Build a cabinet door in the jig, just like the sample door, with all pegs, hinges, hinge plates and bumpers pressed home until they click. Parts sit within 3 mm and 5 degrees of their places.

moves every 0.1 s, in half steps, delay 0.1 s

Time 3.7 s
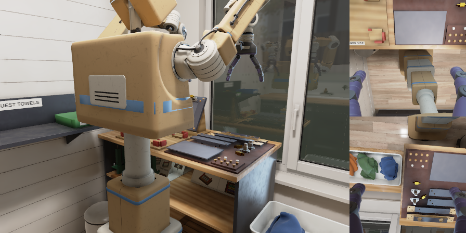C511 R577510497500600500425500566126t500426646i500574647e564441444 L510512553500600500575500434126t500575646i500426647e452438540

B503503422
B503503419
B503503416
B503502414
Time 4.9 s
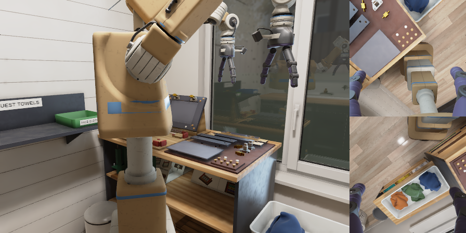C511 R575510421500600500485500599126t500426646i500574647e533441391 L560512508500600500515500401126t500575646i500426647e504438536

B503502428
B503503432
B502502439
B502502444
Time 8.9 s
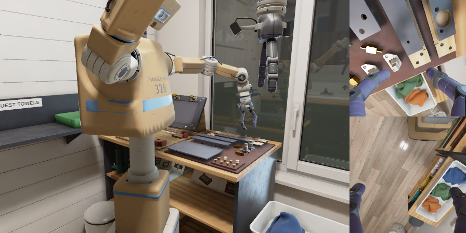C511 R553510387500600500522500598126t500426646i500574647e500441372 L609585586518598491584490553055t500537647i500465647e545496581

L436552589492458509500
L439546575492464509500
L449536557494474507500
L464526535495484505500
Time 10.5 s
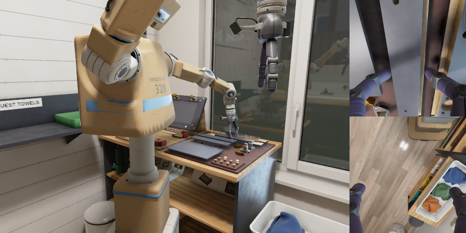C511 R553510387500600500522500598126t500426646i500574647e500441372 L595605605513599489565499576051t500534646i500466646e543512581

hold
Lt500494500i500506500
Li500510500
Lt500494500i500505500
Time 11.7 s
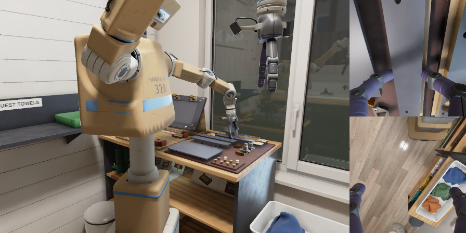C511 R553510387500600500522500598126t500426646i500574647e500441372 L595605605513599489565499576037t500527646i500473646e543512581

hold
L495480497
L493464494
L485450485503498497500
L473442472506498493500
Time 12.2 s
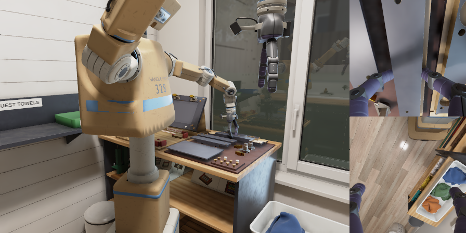C511 R553510387500600500522500598126t500426646i500574647e500441372 L595601605514599490565499576037t500527646i500473646e542509583

L458438456508500490500
L446442446511502488500
L431444438511502486500
L415446437511504486500
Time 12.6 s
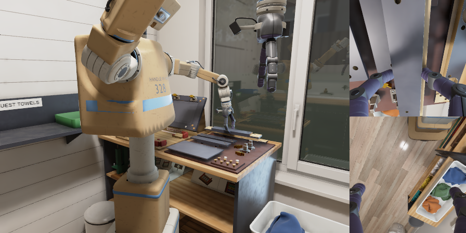C511 R553510387500600500522500598126t500426646i500574647e500441372 L585589595523597499564486576037t500527646i500473646e520498601

L397452445508504490500
L390458460506506493500
L386464480502508498500
L383470502499510504500
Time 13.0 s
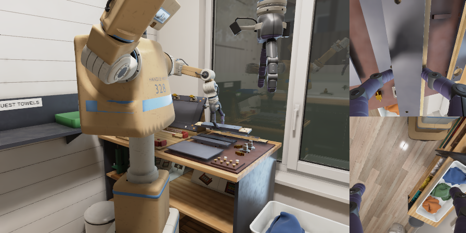C511 R553510387500600500522500598126t500426646i500574647e500441373 L567581588530595504565477573037t500527646i500473646e503496607

L382478524494510511500
L389488542488510516500e400496499
L398498556486512519500e420500491
L415510562483510521500e452494496
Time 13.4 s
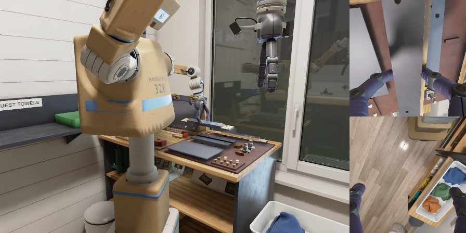C511 R553510387500600500522500598126t500426646i500574647e500441373 L542577595522598496572487569037t500527646i500473646e477495608

L437520554486508517500e484484497
L464526535489506512500e508482502
L482522517e512490503
L493510505
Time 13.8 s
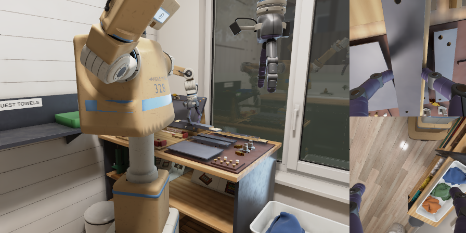C511 R553510387500600500522500598126t500426646i500574647e500441373 L533583603512598487575499566037t500527646i500473646e476492607

hold
hold
hold
hold
hold
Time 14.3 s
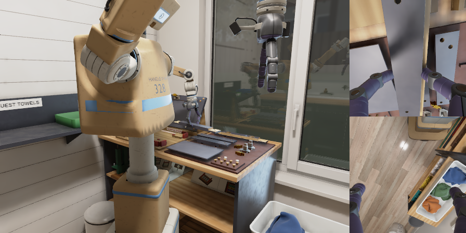C511 R553510387500600500522500598126t500426646i500574647e500441373 L533583604512599488575499566037t500527646i500473646e476492607

L497492497
hold
hold
hold
L498496498
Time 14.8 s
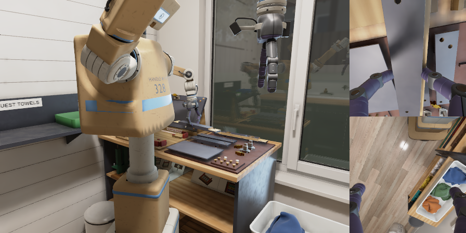C511 R553510387500600500522500598126t500426646i500574647e500442373 L533583603512599488575499566037t500527646i500473646e475492607

B500500501
B497502510
B492504524
L494496501498500500500 B488505534
B489504531
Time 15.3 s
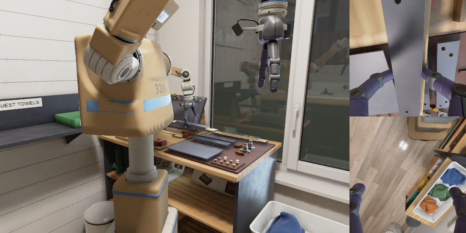C511 R555510392500600500518500598126t500426646i500574647e502441375 L526583607512599489572499569037t500527646i500473646e470492608

B494503519
B495503516
B491506529
B486509545
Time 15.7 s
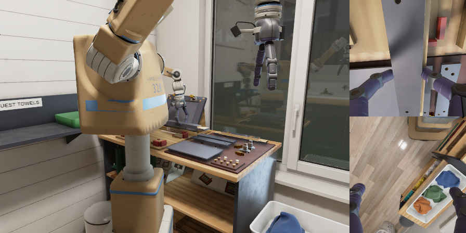C511 R558511401499600500510500600126t500426646i500574647e507442381 L512583613513599489567499575037t500527646i500473646e453492611

B483511554
B482511554
B486509544
B492505525
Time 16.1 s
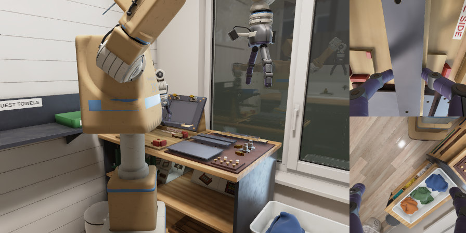C511 R559509420500600500497500600126t500426646i500574647e511441390 L485583624515598490556500583037t500527646i500473646e432492613

hold
hold
hold
hold
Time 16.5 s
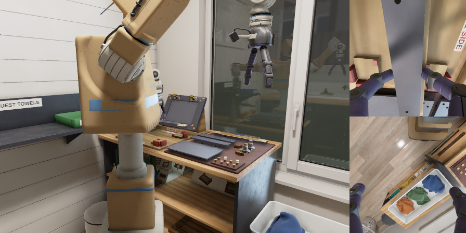C511 R561510422499600500494500600126t500426646i500574647e513442394 L481583624515598491554499584037t500527646i500473646e424492613

hold
hold
hold
hold
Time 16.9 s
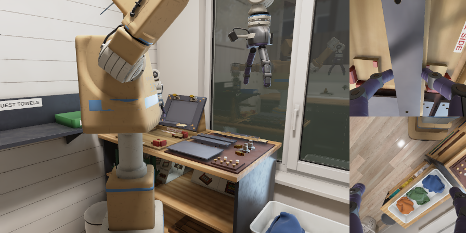C511 R560510423500600500494500600126t500426646i500574647e513441394 L480583625515598491554500584037t500527646i500473646e424492613

hold
hold
L482488496500502500500
L464482494500504500500
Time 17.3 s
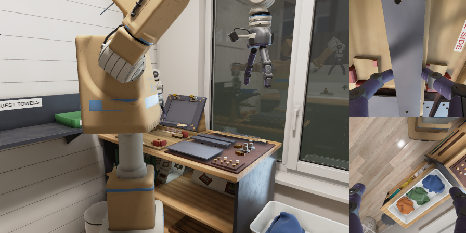C511 R560510423500600500494500600126t500426646i500574647e513441394 L480582625515598491554500584037t500527646i500473646e423492612

L437492487500506500500
L416510480500510500500
L406528470500512500500e439502458
L406536463500512500500
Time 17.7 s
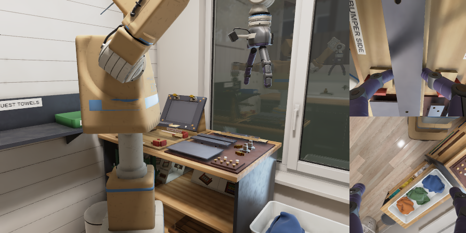C511 R560510422500600500494500600126t500426646i500574647e513442394 L465584621514598490559500580037t500527646i500473646e413490606

L415542459500510500500
L427540460500508500500
L450534467500506500500
L470524477500504500500
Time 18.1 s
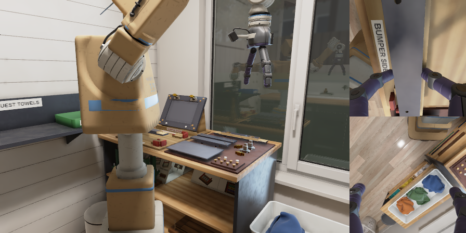C511 R560510423500600500494500600126t500426646i500574647e513442395 L450593614514598489564500577037t500527646i500473646e404491598

L486512489
hold
hold
hold
L498496498
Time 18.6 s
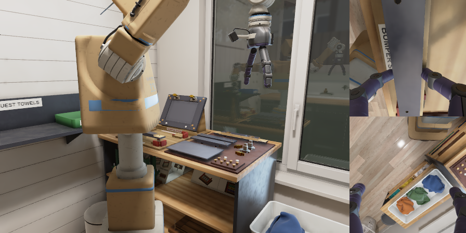C511 R560510423500600500494500600126t500426646i500574647e513442395 L448595613513598489565500576037t500527646i500473646e403492597

hold
hold
L496496499
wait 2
L498496498
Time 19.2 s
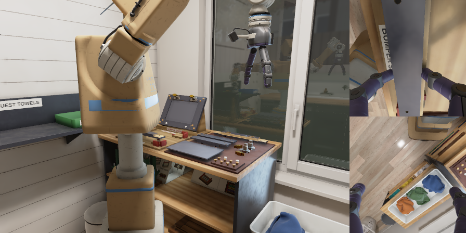C511 R560510423500600500494500600126t500426646i500574647e513442395 L448595613513598489565500576037t500527646i500473646e403492597

L498498498
L500506498500502502500
L500514500
L500516500502502502500
L498514500
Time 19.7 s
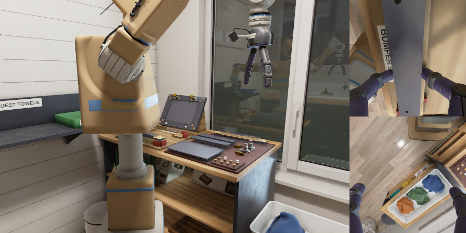C511 R560510423500600500494500600126t500426646i500574647e513442395 L448598613512599488565501576037t500527646i500473646e404493599

L498512498
L498510498
L498510498e500518500
L500508500t500488497i500516496e502516502
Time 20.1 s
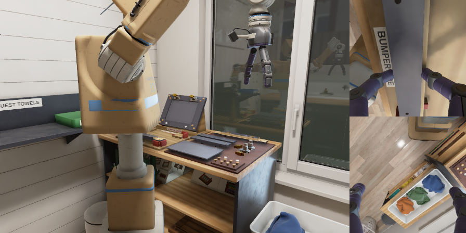C511 R560510423500600500494500600126t500426646i500574647e513442395 L448602613512599489566501575037t500527646i500473646e405496599

L500504500t500496499i500506499e504504501
Lt500501500i500499500e502500500
Lt500504500i500497500
Lt500505500i500496500
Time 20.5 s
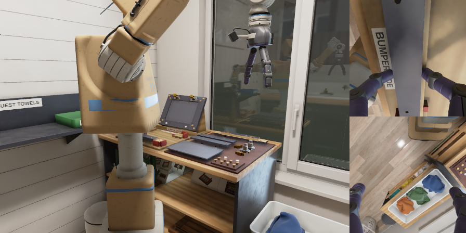C511 R560510423500600500494500600126t500426646i500574647e513441395 L449602613512599489566501575040t500528646i500471647e405497600

Lt500508500i500492500
Lt500506500i500494500
hold
Lt500501500i500499500
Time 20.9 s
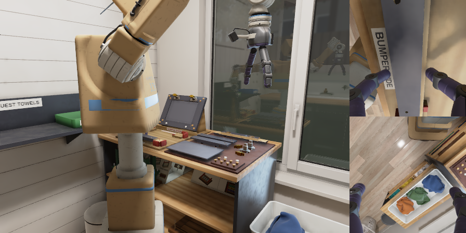C511 R560510423500600500494500600126t500426646i500574647e513441394 L449602613512599489566501575055t500536646i500464646e405497600

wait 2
L498478498
L498456500
L497440505500498500500
L497436516500492500500
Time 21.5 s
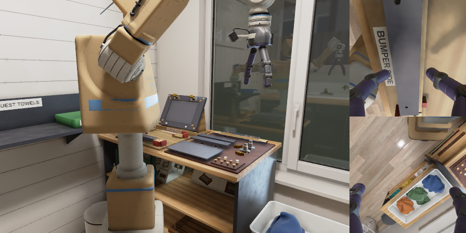C511 R560510423500600500494500600126t500426646i500574647e513441394 L449597614512599489566500575055t500537646i500464646e404492599

L498434540502482502500
L497440561503474505500
L497462561503476505500e516490514
L499488543502482502500
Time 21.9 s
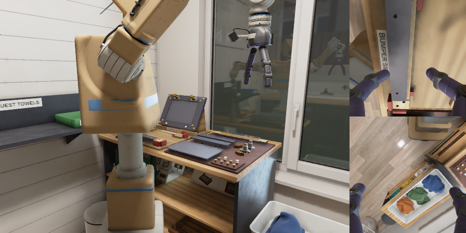C511 R560510422500600500494500600126t500426646i500574647e513441395 L448586621511599492557500582055t500537646i500464646e405487599

L499500522
hold
hold
L497496497
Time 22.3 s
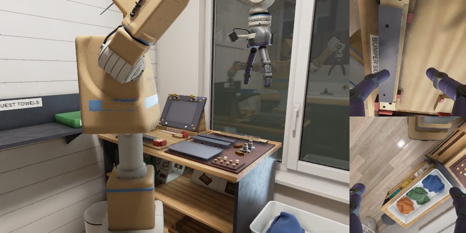C511 R560510423500600500494500600126t500426646i500574647e513442395 L448585628511599493550501586055t500537646i500464646e407487600

hold
L498498500 B501500493
B502500481
B503500467
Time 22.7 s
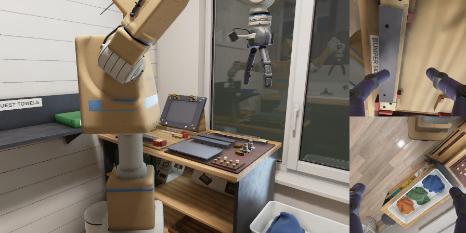C511 R559510421500600500495500600126t500426646i500574647e512442393 L450585628511599493551500586055t500537646i500464646e410487602

B504500455
B505500443
B507500433
B507499425
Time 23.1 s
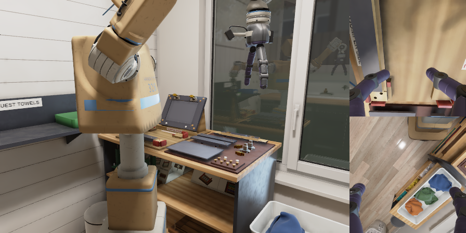C511 R553510407500600500509500600126t500426646i500574647e500442386 L473585627510599492563500578055t500537646i500464646e432487607

B508499423
B508499421
B508500421
B507500423
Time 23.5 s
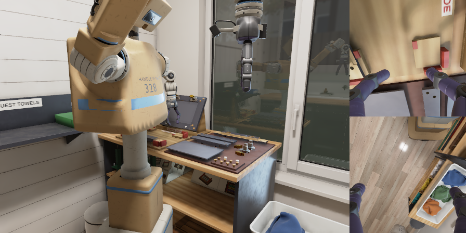C511 R541510390500600500528500596126t500426646i500574647e487442379 L504585621508599490576501565055t500537646i500464646e456487609

B506500431
B506499438
B505499450
B504500463
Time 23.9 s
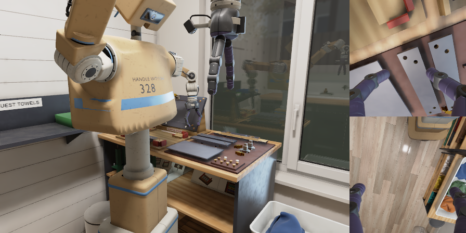C511 R522510374500600500548500588126t500426646i500574647e466442375 L537585607505599489589501546055t500537646i500464646e490487605

B502500477
B502501488
B505506485
B511514471
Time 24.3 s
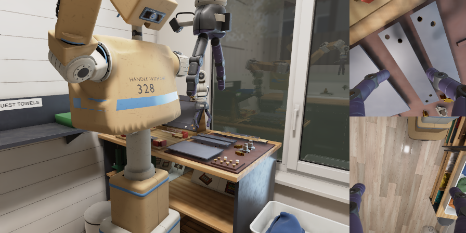C511 R517510370500600500553500585126t500426646i500574647e463442374 L546585602505599488591501541055t500537646i500464646e497487604

B517520456
B519523452
B516520459
B510512474
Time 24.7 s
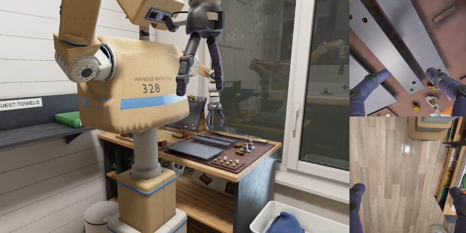C511 R515510368500600500562500578126t500426646i500574647e461442378 L568585595504599488595500531055t500537646i500464646e519487602

hold
hold
hold
hold
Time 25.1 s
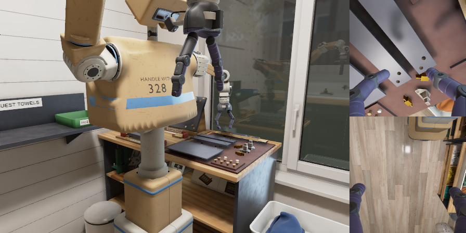C511 R512510366500600500566500575126t500426646i500574647e459442379 L576584591503599488596500526055t500537646i500464646e528487601

hold
hold
hold
hold
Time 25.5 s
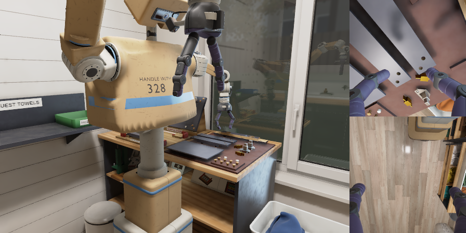C511 R514510367499600500566500576126t500426646i500574647e460442379 L577585591503599488596501526055t500537646i500464646e528487601

hold
hold
R498500500 L498500500e509494498
R498510500e502512500 L498510500e522472492
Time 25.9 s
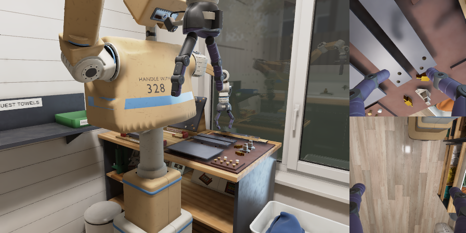C511 R513510366500600500566500576126t500426646i500574647e460442379 L577585591503599488596500527055t500537646i500464646e529487601

R496526499e500528500 L496524499e540460486
R496540499e500540500 L496536499e550466478
R496542499e502544502 L496540499e551480474
R496532501e502536502 L498532502e549484474
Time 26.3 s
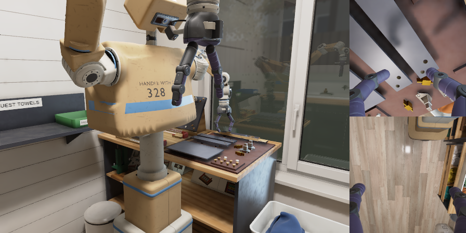C511 R513515366500600500566500576126t500426646i500574647e460447379 L577590591502599488596501526055t500537646i500464646e535481598

R496516501e502520500 L496516501e546478475
L496502499e532482482
hold
hold
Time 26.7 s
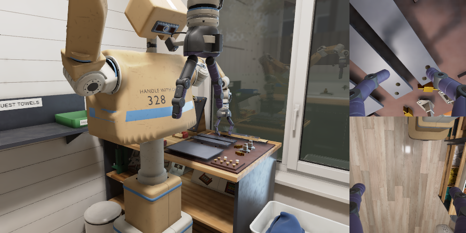C511 R513520366500600500566500576126t500426646i500574647e460451379 L577595591502599488596501526055t500537646i500464646e545477593

hold
L507486516502494500500
L519474535504484501500
L539476557506472501500
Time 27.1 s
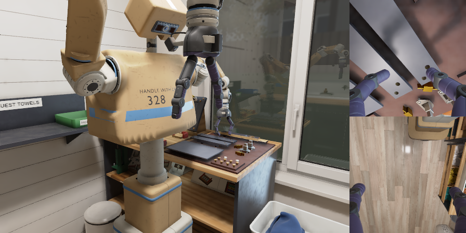C511 R513520366500600500566500576126t500426646i500574647e460451379 L578593593503599489596501529055t500537646i500464646e544476593

L559488576508462502500
L578500584509454504500
L589508582509450504500
L589514572509454504500
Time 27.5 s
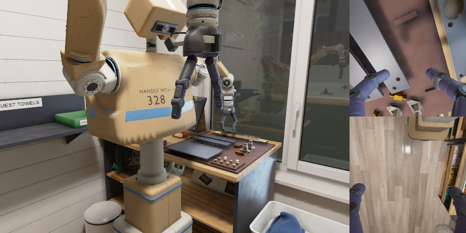C511 R513520366500600500566500576126t500426646i500574647e460451379 L592592609503600494584501555055t500537646i500464646e554483592

L584516559509460504500
L563520540507470504500
L541520521505480503500
L518512510504490501500
